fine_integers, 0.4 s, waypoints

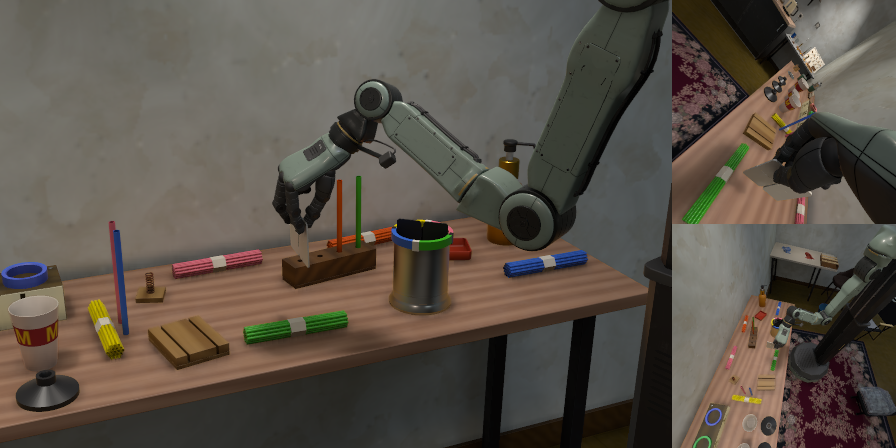R 584 211 230, 29 -9 -95, 32 95 1, 0, tips 19 49 149, 32 65 151, 8 66 150, -13 45 71. Camera -665 1116 814, 73 -58 -36, -62 -79 0
58416,21098,22981,4617,28008,-576,0,1928,4858,14917,3176,6497,15109,758,6616,14958,-1348,4532,7100

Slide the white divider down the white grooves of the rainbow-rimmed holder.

55221,7107,27221,7922,27370,-942,0,2039,6387,14349,3022,5872,14901,716,6094,14700,-1349,4539,7120
